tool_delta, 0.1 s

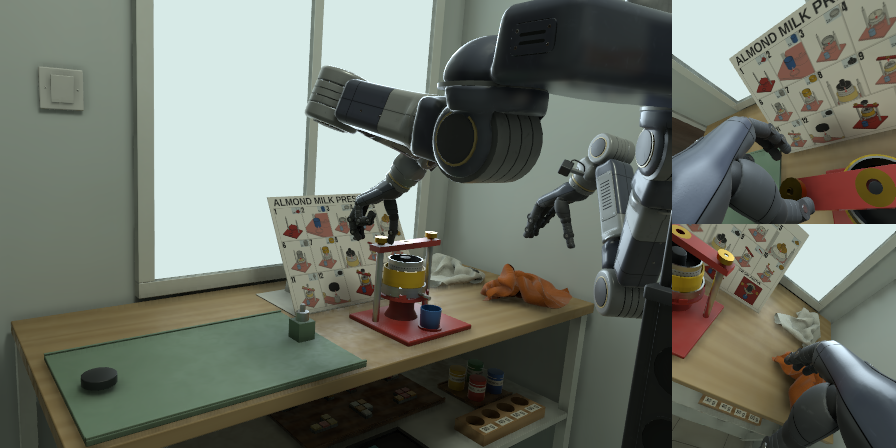R 505 230 1231, 0 100 0, -50 0 87, 96, tips 15 -12 123, 21 106 124, 4 106 125, -13 107 122, -28 104 102. L 99 243 1204, 0 100 1, 85 0 -52, 57, tips 23 -9 124, 24 -81 126, 7 -81 125, -10 -40 66, -21 -39 60. Base. Camera 452, 1 18 98, 100 -6 0

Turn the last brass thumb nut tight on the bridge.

R500500500500500500500 L483493500500499489491t490502500i500499500r500500500l500500500 B500500500
